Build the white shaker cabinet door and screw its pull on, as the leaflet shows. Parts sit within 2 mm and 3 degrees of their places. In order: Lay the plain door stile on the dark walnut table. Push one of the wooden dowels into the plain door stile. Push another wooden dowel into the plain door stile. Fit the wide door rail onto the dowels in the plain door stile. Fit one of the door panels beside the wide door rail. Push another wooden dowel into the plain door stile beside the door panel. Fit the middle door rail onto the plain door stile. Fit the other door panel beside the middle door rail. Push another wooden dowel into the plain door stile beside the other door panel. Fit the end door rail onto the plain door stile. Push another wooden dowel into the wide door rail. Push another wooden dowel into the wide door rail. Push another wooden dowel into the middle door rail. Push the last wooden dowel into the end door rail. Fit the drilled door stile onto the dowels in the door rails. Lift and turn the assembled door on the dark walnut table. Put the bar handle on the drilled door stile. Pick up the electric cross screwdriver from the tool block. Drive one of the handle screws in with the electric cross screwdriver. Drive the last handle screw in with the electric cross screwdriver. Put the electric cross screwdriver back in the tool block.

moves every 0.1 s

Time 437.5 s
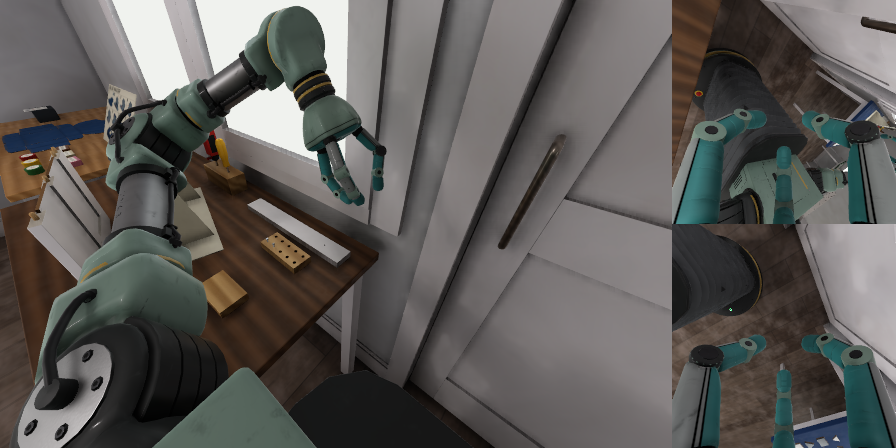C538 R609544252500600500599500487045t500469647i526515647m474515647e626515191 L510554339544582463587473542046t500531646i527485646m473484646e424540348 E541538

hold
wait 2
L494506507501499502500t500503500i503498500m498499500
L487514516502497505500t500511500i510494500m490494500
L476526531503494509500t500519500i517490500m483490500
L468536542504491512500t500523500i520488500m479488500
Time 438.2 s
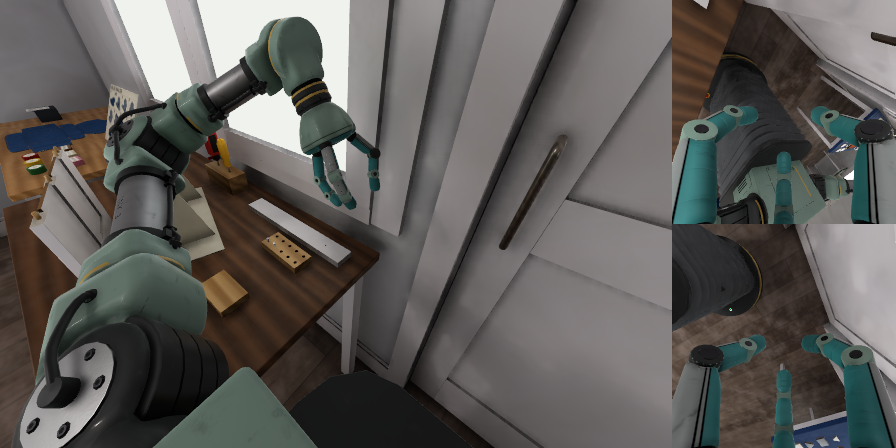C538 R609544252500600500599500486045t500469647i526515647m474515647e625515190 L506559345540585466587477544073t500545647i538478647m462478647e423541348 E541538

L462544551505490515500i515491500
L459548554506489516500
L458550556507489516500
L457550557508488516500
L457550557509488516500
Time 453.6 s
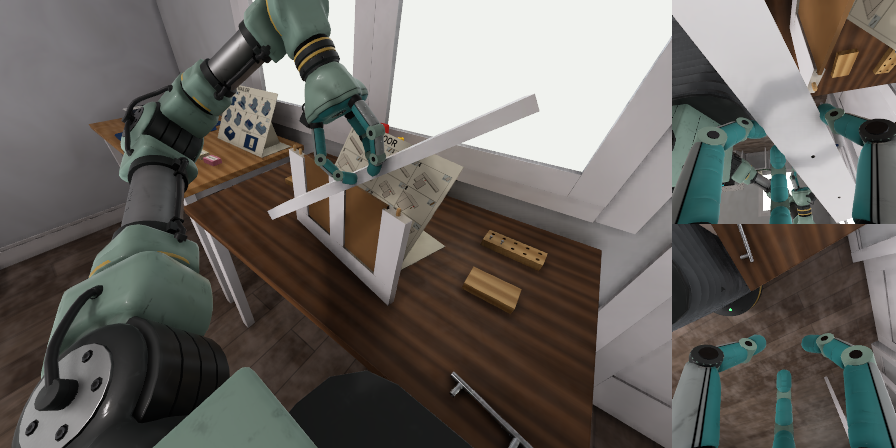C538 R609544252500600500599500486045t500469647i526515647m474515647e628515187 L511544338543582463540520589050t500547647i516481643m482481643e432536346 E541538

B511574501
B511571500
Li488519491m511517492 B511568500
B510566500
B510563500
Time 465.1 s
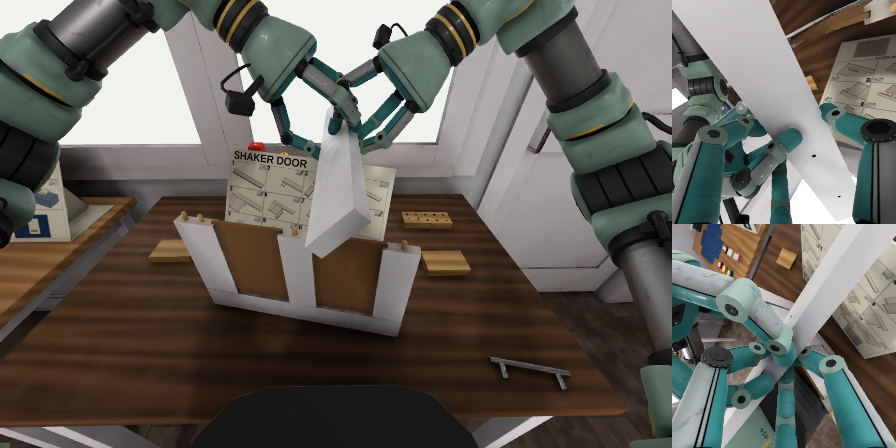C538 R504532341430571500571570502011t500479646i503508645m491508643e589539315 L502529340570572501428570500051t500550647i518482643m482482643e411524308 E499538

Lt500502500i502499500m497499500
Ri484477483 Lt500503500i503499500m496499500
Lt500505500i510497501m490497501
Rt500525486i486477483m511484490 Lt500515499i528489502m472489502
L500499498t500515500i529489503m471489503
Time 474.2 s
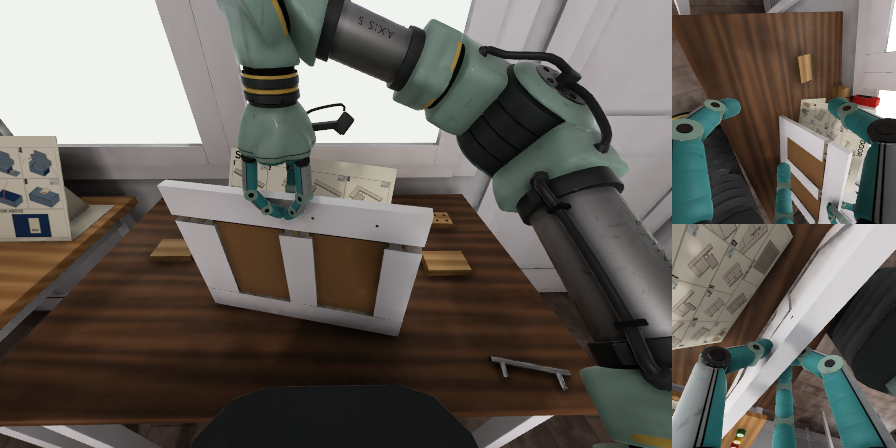C538 R482554327498600502489502401011t500478646i503507645m490506643e548520317 L389547295499582557466446577104t500560647i551470646m448470646e355551231 E499538

R501502498
R501502498
R501503499 L501498499
R501503499
hold
hold
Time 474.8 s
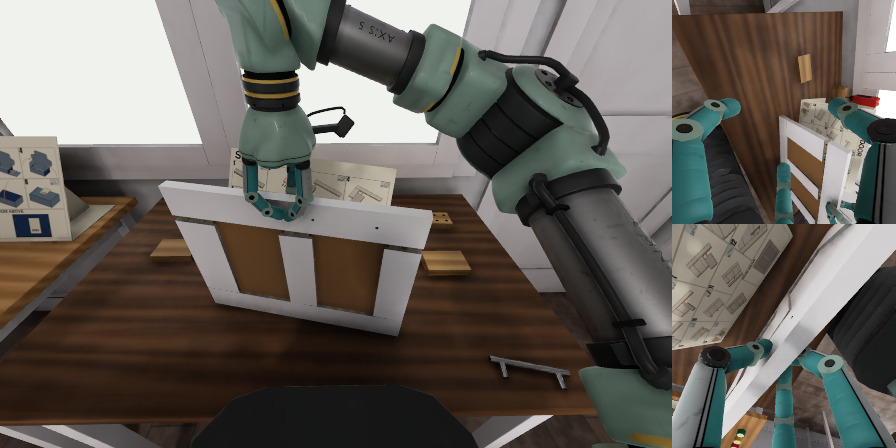C538 R481555327498600503489502401011t500478646i503506645m490506643e548521317 L389547295499582558466446577104t500560647i551470646m448470646e355551231 E499538

R501504499
R501506499
R501508499
R501510499
R501511500
R501512500
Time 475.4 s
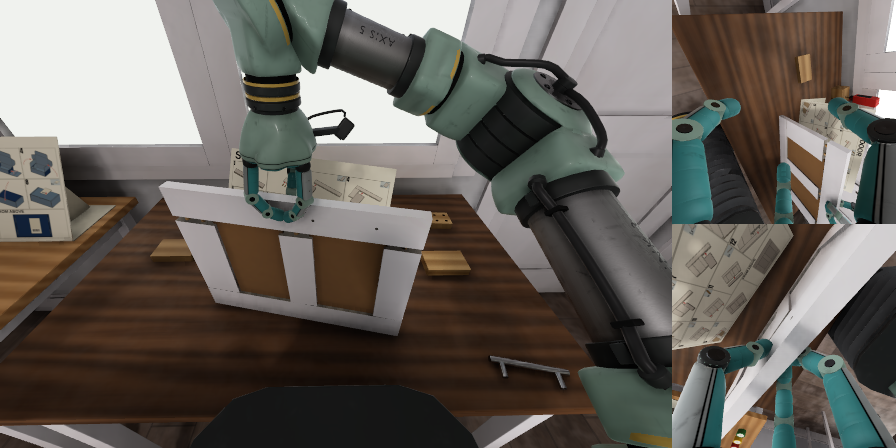C538 R481556327497600503489503401011t500478645i502506644m490506643e548522318 L389547295499582558466446577104t500560647i551470646m448470646e355551232 E499538

R501512500t500524489i479483480m519489486
hold
hold
hold
R501504499t500518493i484487487m514491491 L507495510497502501500t500496500i496503500m504503500
R501496499t500506498i494495496m505497497 L515490522494504503500t500488500i489507500m511507500
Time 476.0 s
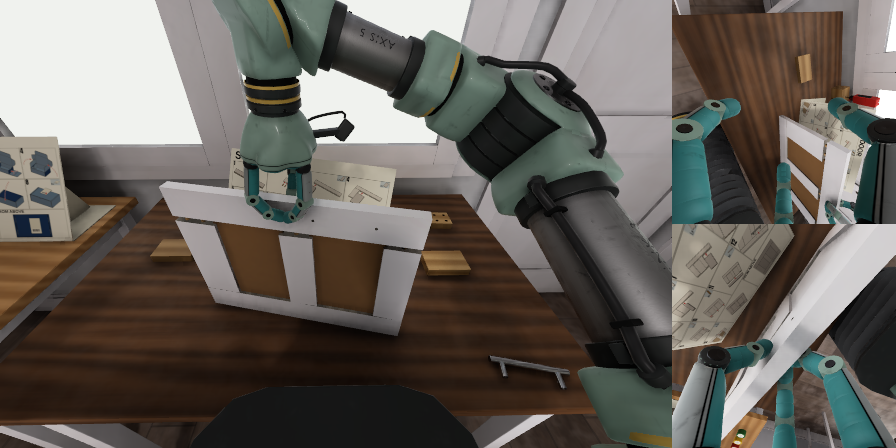C538 R482556327497600504489503401011t500478645i501507644m491507642e549522318 L389547296499582557466446577102t500560647i551470646m449470646e355550232 E499538

R501482499t500499500i501500500m499500500 L527482540488508505500m511507500
R501464499500500500500t500498500i502501500m499501500 L538477554484512507500t500492500i489506500m511506500e519435560
R503441498t500497499i502501499m498501500 L549476562481516508500t500496500i490506500m511506500
R508429496501501501500t500497499i503501499m497502500 L557479564479518508500t500496500i490506500m510506500
R530439492500503500500t500488500i520508501m487507502 L565487560478519507500t500489500i491505500m509505500
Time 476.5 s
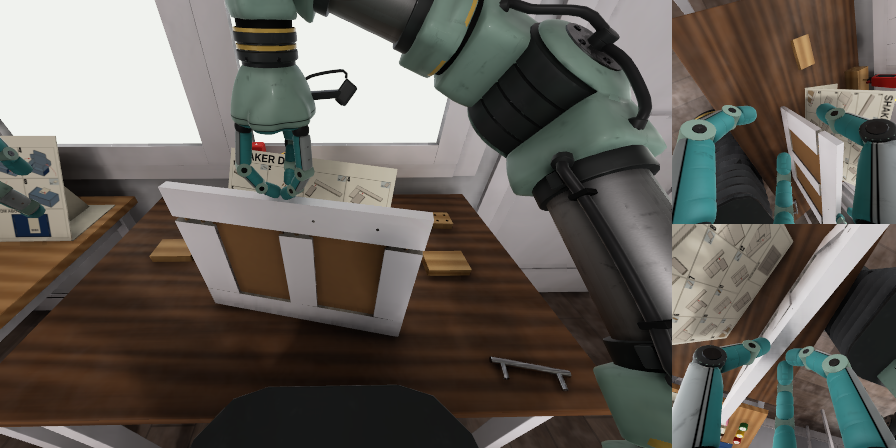C538 R482545327498600503489503401017t500474645i504509644m489508643e547510311 L401540312500591541481460589071t500548647i536479646m464479646e363527254 E499538

R552462489499505499500t500491501i522508502m485507503 L571497556477520506500t500488500i496502500m504502500
R567493488498506498500t500495501i519507502 L576508548477521505500t500492500m501500500
R566518489497506498500t500501501m493503502 L577516540478520504500t500495499i491506498m509505498
R548533491i505501501m496502501 L567518529481517502500t500496500i498501500m502501500
R526537494 L551516519485513501500t500491498i491505498m509505498
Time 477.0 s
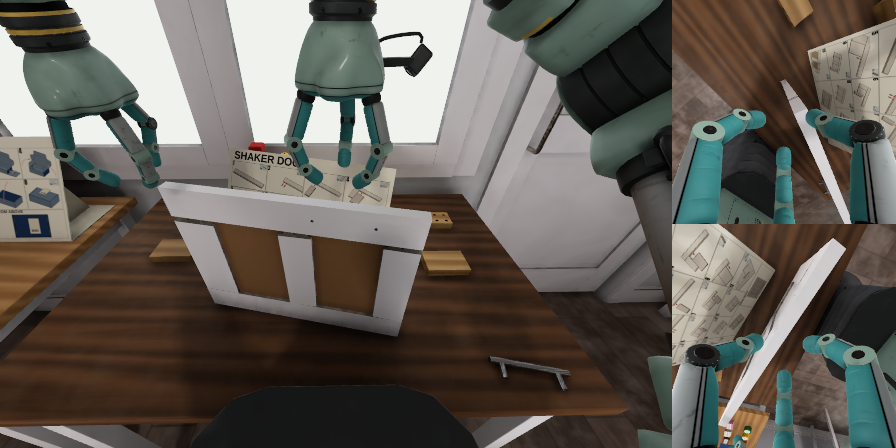C538 R503538323499600501482501402048t500467646i527517646m473516646e565507309 L431542333499600508511492599047t500534646i526485646m474485645e385512283 E499538

R509527495 L531510509491508500500t500499500i502498501m497499501
L515504503m497499501
L505500499499502499500t500503501
hold
R501500499 Li501500500
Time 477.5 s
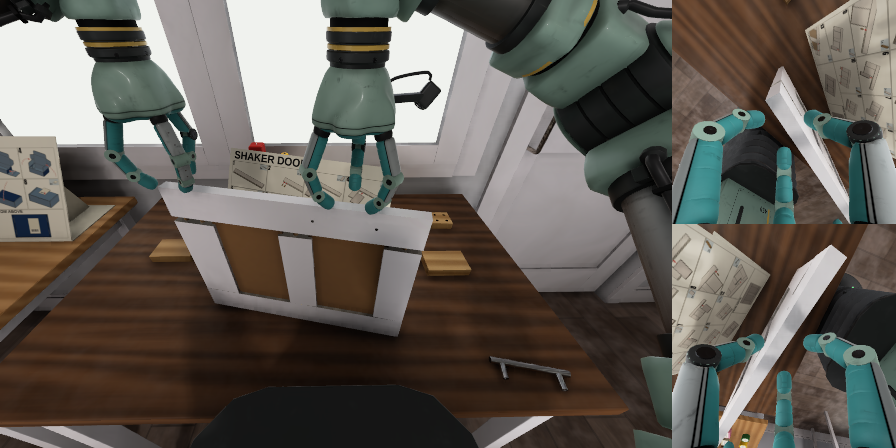C538 R505545322500600501481501402049t500467647i528517646m472516646e569513312 L439545335500600500518501598049t500533646i528484646m472484646e392511289 E499538

Li501500500
hold
hold
R501499499 L502499499
R501499499
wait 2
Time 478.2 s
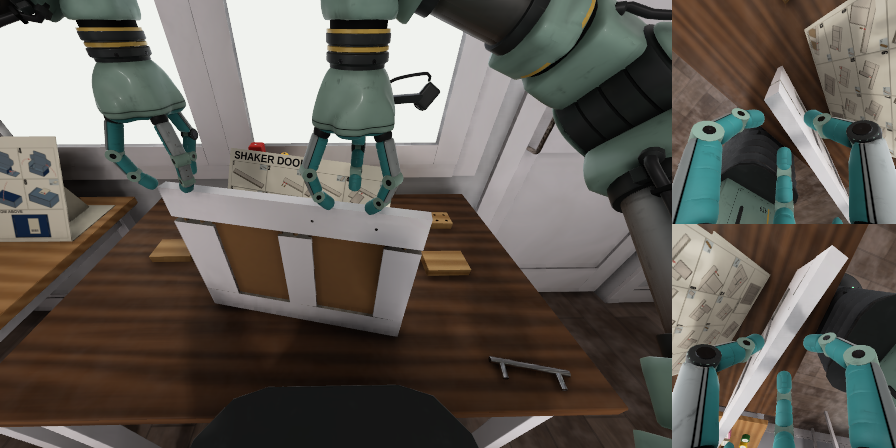C538 R505545323500600501481501402049t500467647i528517646m472516646e569513312 L439545335500600500518500598049t500533647i528483647m472484646e392511289 E499538

L501498499
R501499499
hold
R501504499t500502499i498498499m502498499 L501503499t500498499i497502499m503501499
R501512499t500507498i492495497m508495497 L500511499t500493498i491505497m509505497
R501525499t500502499i497498499m503498499 L499524499t500497499i497502499m503502499
R501538499t500507499i491495498m508495498 L497538500t500493498i492505497m508505497
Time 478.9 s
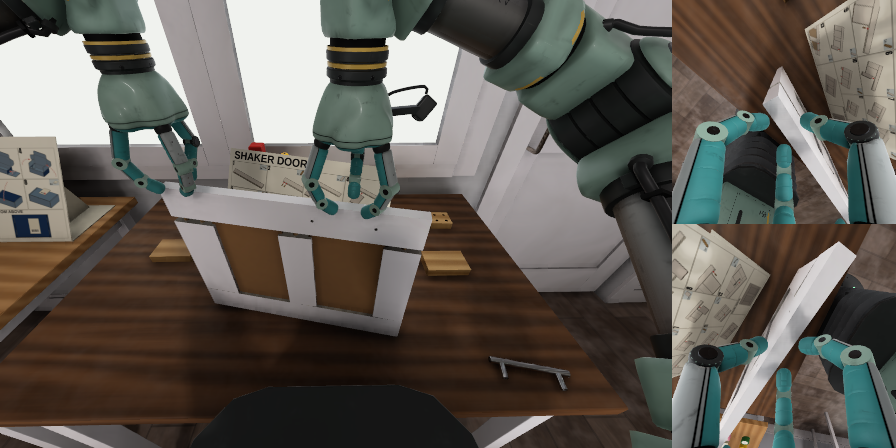C538 R505550323500600501481501402039t500471645i523513645m477513645e569516314 L438549336500600500519500598038t500528645i523487645m477487645e391513290 E499538

R502549499499500500500t500497501i504502502m496502502 L496549500t500503501i504498502m496498502
R502555499 L495556500
R502553499 L496553499
R502546499t500499501 L497546499
R501535498500500501500 L498534499
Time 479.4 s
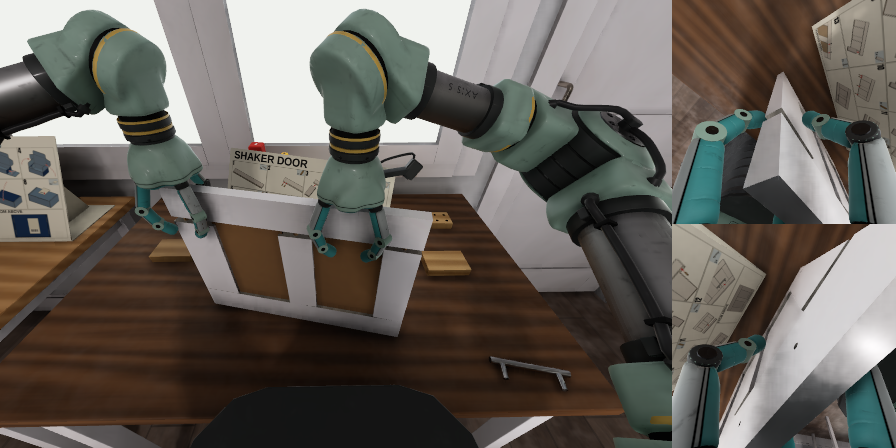C538 R505570323500600500481500402046t500469646i527515647m473515646e572531319 L437570336500600500519500598045t500531646i527485647m474485647e385527292 E499538

R501524498 L499523499
R501516498 L500516499
R501511499 L501511498
R501512499 L501513498
R502515500 L501516499
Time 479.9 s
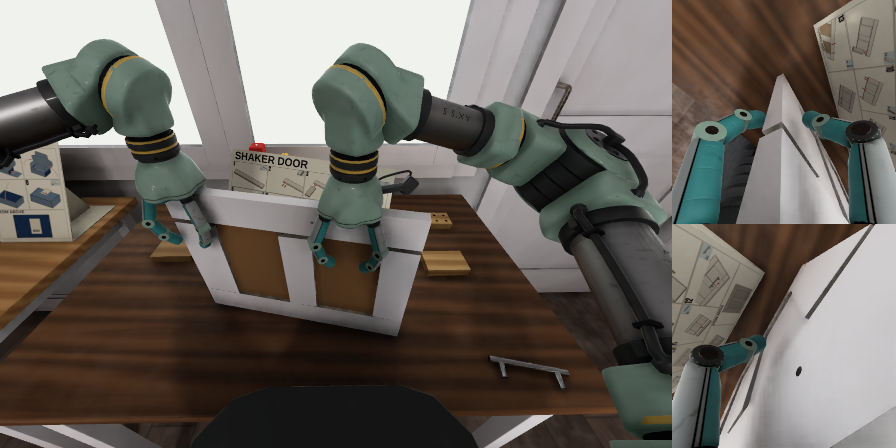C538 R505574323500600501481500402045t500469647i527515647m473515647e572536321 L436574336501600501518499598045t500531646i527485647m473485647e383531293 E499538

R502518501 L501518500
R502520501 L501520500
R502522501 L501522500
R502524501e501523504 L501524500
R502525501 L501524500
